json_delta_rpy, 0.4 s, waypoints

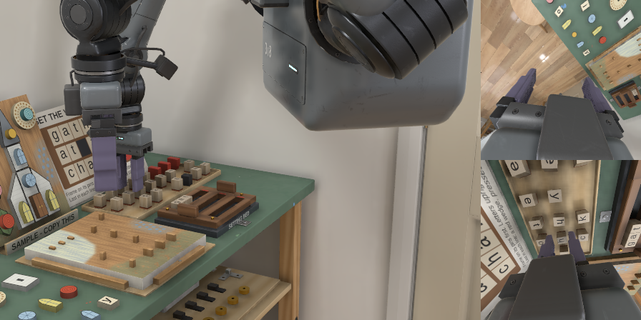R 267 -604 49, 0 0 -100, -81 59 0, 30. L 318 -46 268, 0 0 -100, 0 -100 0, 94. Base. Camera 319 927 587, -18 -94 -31, -98 19 0

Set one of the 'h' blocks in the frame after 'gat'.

{"right": {"position": {"x": -0.7, "y": 0.5, "z": -13.2}, "rotation": {"roll": 0.0, "pitch": 0.0, "yaw": -0.5}}, "left": {"position": {"x": -0.1, "y": 0.0, "z": 0.0}}, "base": {"forward": -0.1, "left": 0.2, "turn_left": 0.0}}
